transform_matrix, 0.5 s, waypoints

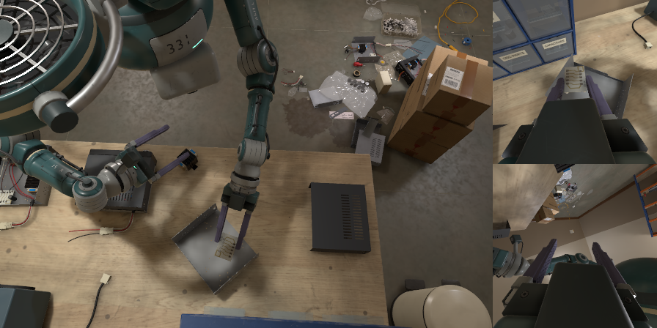R 175 -110 216, -13 92 -38, -91 4 41, 71. L 423 -156 110, 39 -69 -60, -87 -49 0, 43. Camera 582 -228 935, -31 27 -91, 67 74 -1
right matrix: -0.388 -0.912 -0.130 0.175 -0.399 0.039 0.916 -0.110 -0.831 0.407 -0.380 0.216; gripper: 0.071
left matrix: 0.293 -0.873 0.390 0.423 -0.529 -0.488 -0.695 -0.156 0.796 -0.002 -0.605 0.110; gripper: 0.043

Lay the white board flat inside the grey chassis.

right matrix: 0.102 -0.990 -0.102 0.142 -0.701 -0.144 0.699 -0.106 -0.706 0.001 -0.708 0.151
left matrix: 0.294 -0.873 0.389 0.423 -0.529 -0.488 -0.695 -0.156 0.796 -0.002 -0.605 0.105; gripper: 0.037
